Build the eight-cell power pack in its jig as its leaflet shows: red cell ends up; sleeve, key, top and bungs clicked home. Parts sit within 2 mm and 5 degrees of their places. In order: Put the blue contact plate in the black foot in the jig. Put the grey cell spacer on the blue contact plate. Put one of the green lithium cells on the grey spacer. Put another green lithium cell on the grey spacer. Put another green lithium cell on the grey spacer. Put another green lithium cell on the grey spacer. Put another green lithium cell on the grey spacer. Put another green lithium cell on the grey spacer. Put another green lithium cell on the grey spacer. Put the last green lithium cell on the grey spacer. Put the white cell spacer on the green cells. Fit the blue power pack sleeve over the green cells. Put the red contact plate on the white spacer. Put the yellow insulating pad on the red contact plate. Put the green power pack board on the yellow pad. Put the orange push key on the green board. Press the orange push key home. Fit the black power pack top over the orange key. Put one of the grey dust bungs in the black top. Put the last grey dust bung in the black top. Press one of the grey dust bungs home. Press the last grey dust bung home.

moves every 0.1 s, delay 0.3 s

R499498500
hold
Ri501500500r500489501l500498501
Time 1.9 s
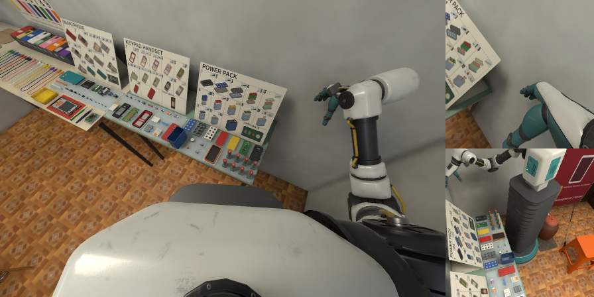C563 R596606345500600500506500600096t515488623i521606624m504606625r487607622l472604602e600603255 E503563

R498499500i502500500m501500500r500458494l502476507
Rm502500500r502436467l506446496
Rm502500500r503447447l507438468
Ri501500500r502475452l504460454
hold
Rl501500485
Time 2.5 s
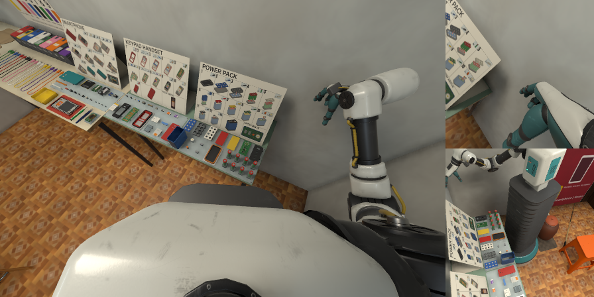C563 R596606345500600500506500600096t515488623i523605624m505606625r488565615l474579609e600603255 E503563

Rr500500498l501500497
Rl501500498 B500502499
B500508497
Rr500500499l500500498 B499517493
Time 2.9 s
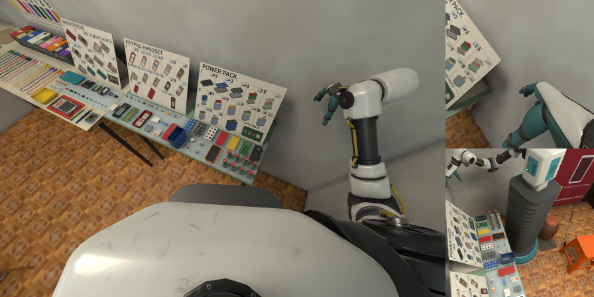C563 R596606345500600500506500600096t515488623i524605624m506606625r490540567l478539564e600603255 E503563

Rl500500498 B499526490
B499535486
B500543483
B499549481
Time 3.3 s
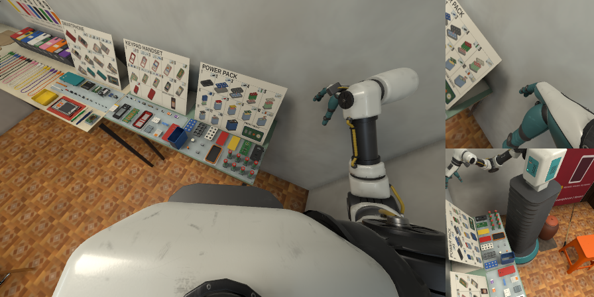C563 R595607345499600500506500600096t515488623i524605624m506606625r490540566l479539562e598603255 E503563

B499554479
B499560477
B500564475
B500567473
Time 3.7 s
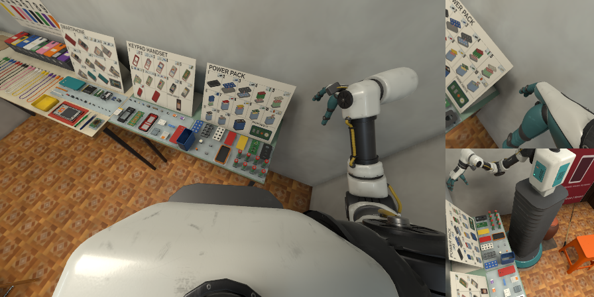C563 R595606345500600500506500600096t515488623i524605624m506606625r490540566l478539560e598603255 E503563

B499568473
B499569473
B499570473
B500567473
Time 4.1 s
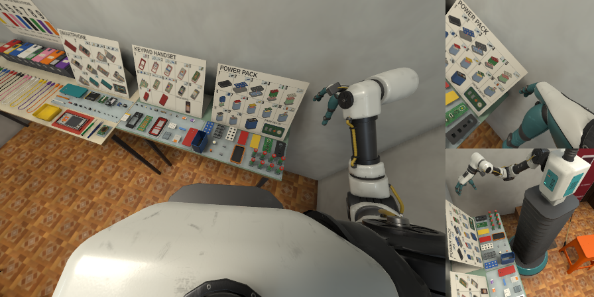C563 R595606345500600500506500600096t515488623i524605624m506606625r490540566l478539560e599603255 E503563

B499565474
B499560476
B499555479
B500549481
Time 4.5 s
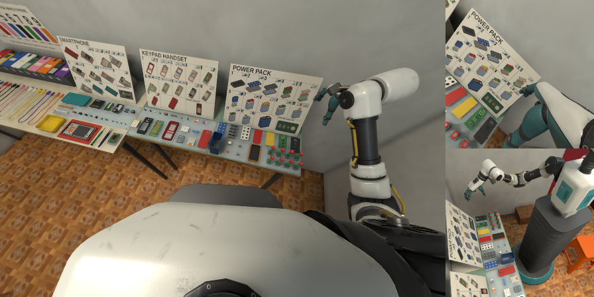C563 R596606345500600500506500600096t515488623i524605624m506606625r490540566l478539560e600603255 E503563

B499542483
B499535486
B499527490
B500519493
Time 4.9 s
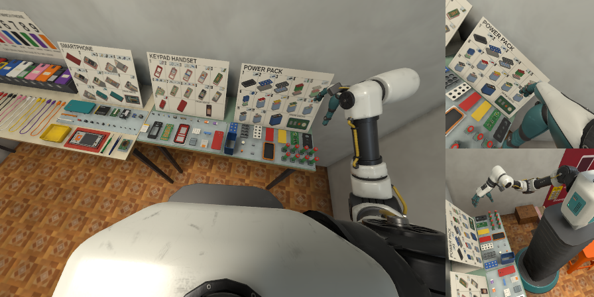C563 R597606345500600500506500600096t515488623i524605624m506606625r490540566l478539560e602602254 E503563

B500510496
hold
hold
hold
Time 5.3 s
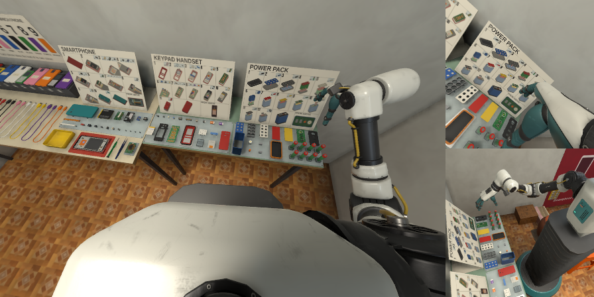C563 R597606345500600500506500600096t515488623i524605624m506606625r490540566l478539560e602602254 E503563

hold
hold
hold
hold
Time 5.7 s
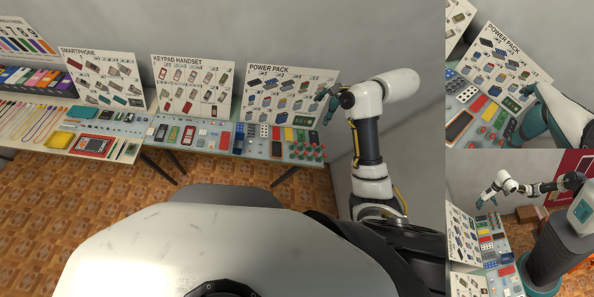C563 R596607345499600500506500600096t515488623i524605624m506606625r490540566l478539560e600602254 E503563

hold
hold
R499501500
R498506500e502506498
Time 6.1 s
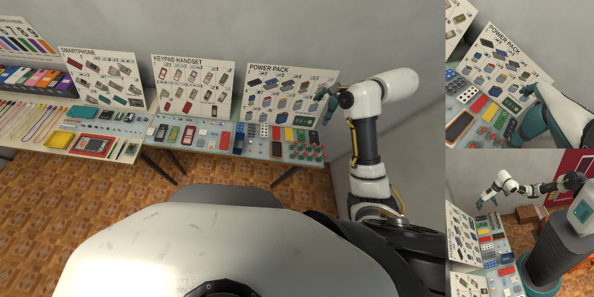C563 R596606345500600500506500600096t515488623i524605624m506606625r490540566l478539560e600603255 E503563

R497510500e503510498
R498510500e505510499
R499502500
hold
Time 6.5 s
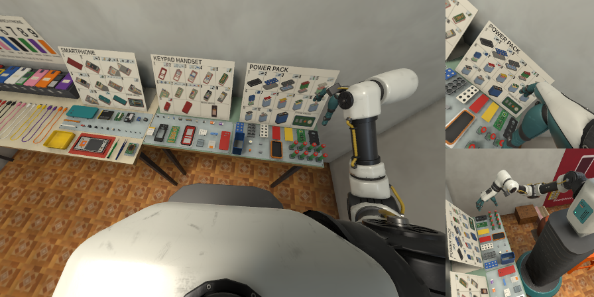C563 R596607345500600500506500600096t515488623i524605624m506606625r490540566l478539560e600603254 E503563

hold
hold
hold
E499500
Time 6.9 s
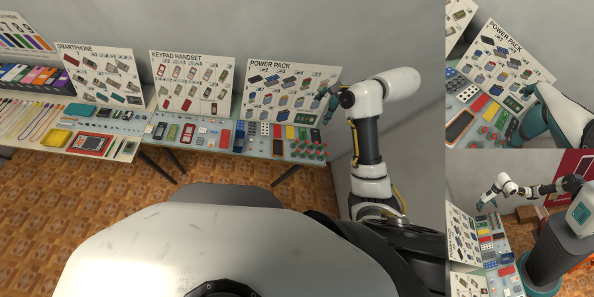C564 R596606344500600500506500600096t515488623i524605624m506606625r490540566l478539560e600602254 E503563

E483496
E455488
E422479
E400472
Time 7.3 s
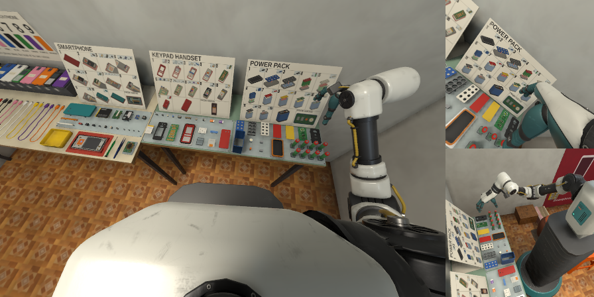C563 R595606345500600500506500600096t515488623i524605624m506606625r490540566l478539560e600602255 E503563

E396472
E415477
E447486
hold
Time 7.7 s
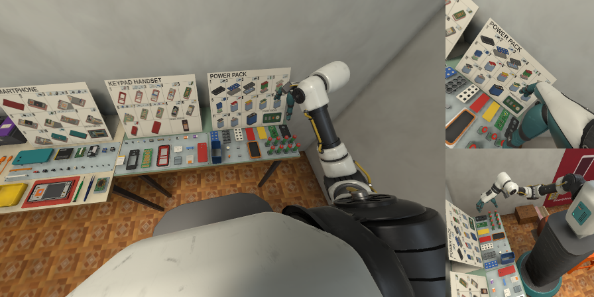C559 R556608366500600500475500597096t515488623i524605624m506606625r490540566l478539560e588604282 E485558

hold
hold
hold
hold
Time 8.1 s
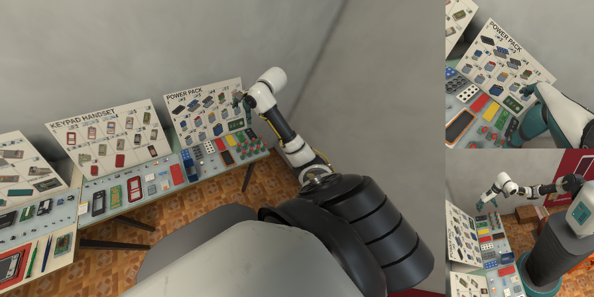C555 R523609374500600500453500588096t515488623i524605624m506606625r490540566l478539560e574605300 E472555

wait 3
R500497499501500499500
R501496499502501499500
R502495498503502498500
R503494498504502497500
R504492498505502496500
R505490498506503496500
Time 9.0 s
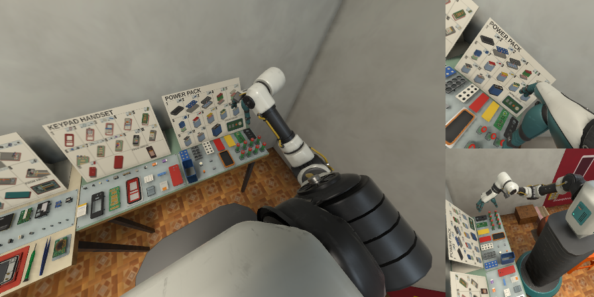C555 R522609374500600501452499588096t515488623i524605624m506606625r490540566l478539560e573605300 E471554

R506489497507504496500
R507487497508504495500
R508486497509504495500
R509484497510505494500
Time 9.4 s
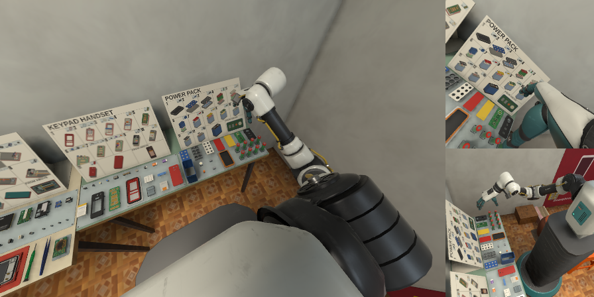C555 R524606374505600507455496589096t515488623i524605624m506606625r490540566l478539560e573606299 E471554

R510483496511506494500
R511482495511506494500
R512482496512506494500
R513481497513507494500
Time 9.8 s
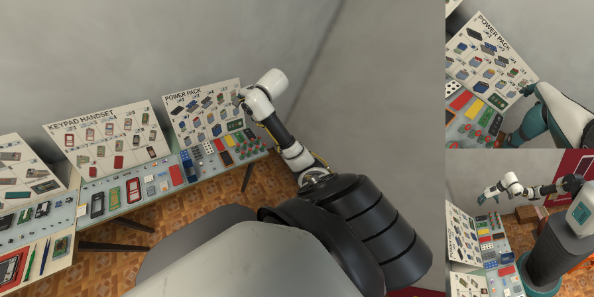C555 R528601374512598518460488591096t515488623i524605624m506606625r490540566l478539560e573607297 E471554

R513481497514507493500
R513482498515507492500
R514483500515506491500
R514486502515505489500
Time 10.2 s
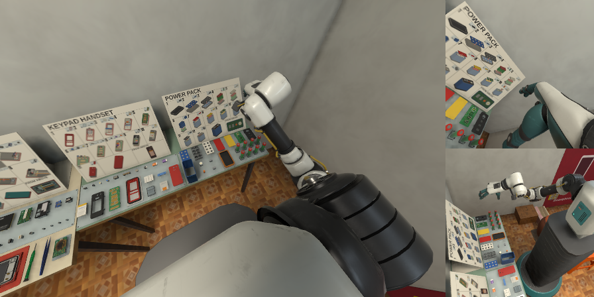C555 R533595373521592532467476591096t515488623i524605624m506606625r490540566l478539560e573609295 E471554

R514488504515505486500
R513491506515504483500
R511494508515503479500
R508497510514501475500
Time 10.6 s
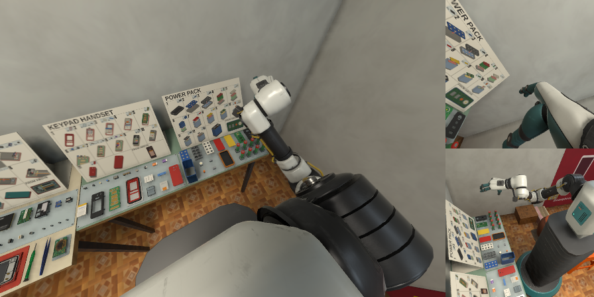C555 R540588374534581547470462588096t515488623i524605624m506606625r490540566l478539560e571613291 E471554

R502500511514500472500
R495501512513498471500
R487502512512496471500
R479502512512493472500
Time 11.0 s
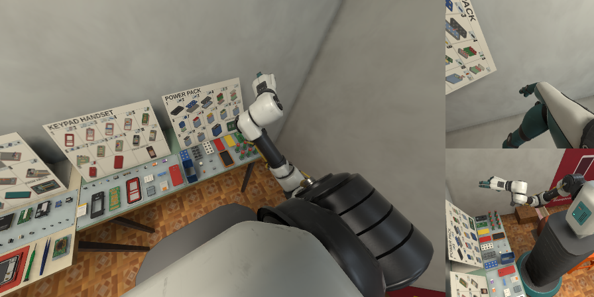C555 R546585377555559559463454581096t515488623i524605624m506606625r490540566l478539560e566618284 E471554

R471501511512490474500
R463500511512487478500
R455498510512485482500
R448497509512481487500
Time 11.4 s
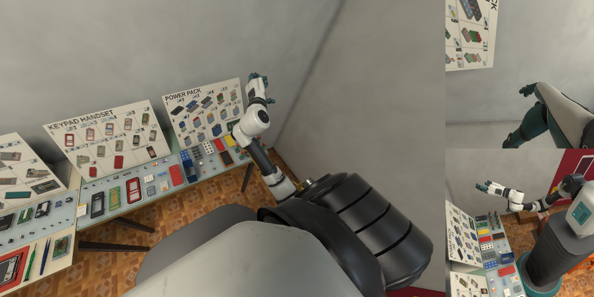C555 R543584383568524569442460571096t515488623i524605624m506606625r490540566l478539560e560623277 E471554

R442496508511478491500
R439495506509475494500
R435495504506473497500
R435496500503471500500e490498513
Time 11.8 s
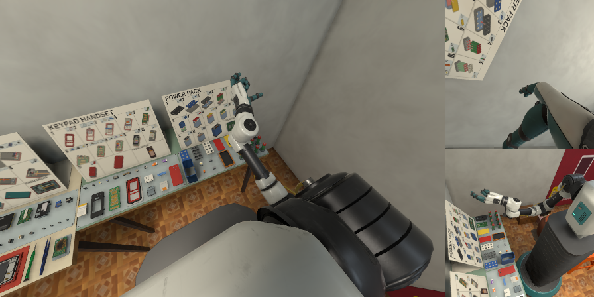C555 R526583387557495582421467552096t515488623i524605624m506606625r490540566l478539560e554625274 E471554

R435499497500470501500e491497515
R436503494496469500500e492496517
R438506492493470500500e490495518
R441510489489470498500e490494518
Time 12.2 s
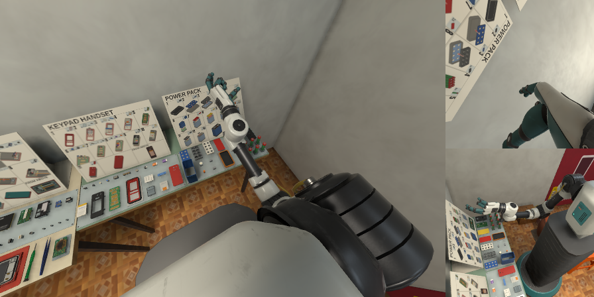C555 R501582389526484595407469521096t515488623i524605624m506606625r490540566l478539560e548625277 E471554

R445516486486472497500
R450520483484473495500
R456524482482476493500
R462527481480478491500
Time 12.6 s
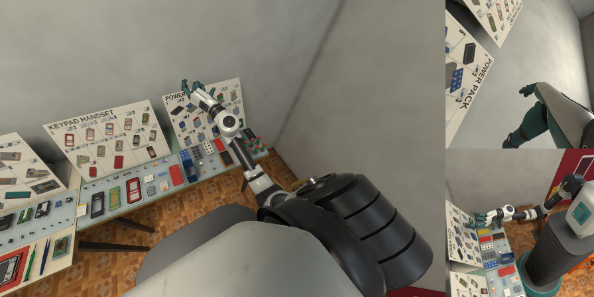C555 R475585387488492599406470486096t515488623i524605624m506606625r490540566l478539560e543624282 E471554

R468529480479480490500
R473530479477482489500
R479531479477485488500
R485530479476487487500
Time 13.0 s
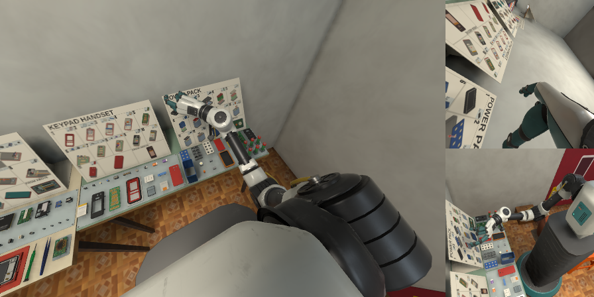C555 R456597380458516589411473463096t515488623i524605624m506606625r490540566l478539560e539622288 E471554

R490529479477489486500
R494527480477491485500
R498526480478493484500
R502522481479495484500
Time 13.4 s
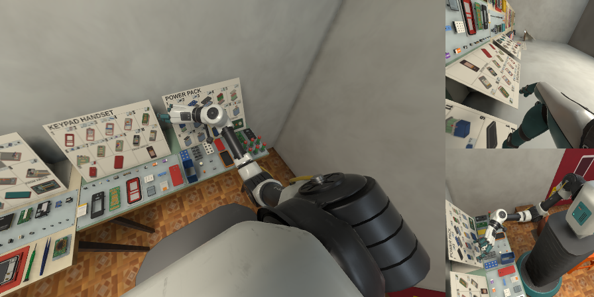C555 R447611371446547570416474453096t515488623i524605624m506606625r490540566l478539560e534619292 E471554

R504519481480497484500
R506517482481498484500
R508515484482499484500
R509513485484499485500
